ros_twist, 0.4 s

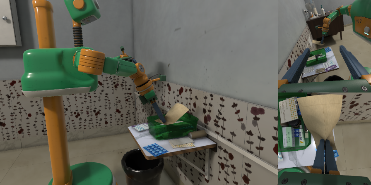R 362 -311 607, 45 -8 -89, -17 -99 0, 2. L 338 159 827, -9 -98 -18, -98 11 -15, 80. Camera 71 -964 858, 28 94 -19, 96 -29 -3

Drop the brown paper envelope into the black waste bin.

right_twist: {linear: {x: 0.001, y: 0.003, z: 0.004}, angular: {x: 0.00, y: 0.00, z: 0.00}}
right_gripper: {position: 0.000}
left_twist: {linear: {x: 0.000, y: 0.000, z: 0.000}, angular: {x: 0.00, y: 0.00, z: 0.00}}
left_gripper: {position: 0.080}
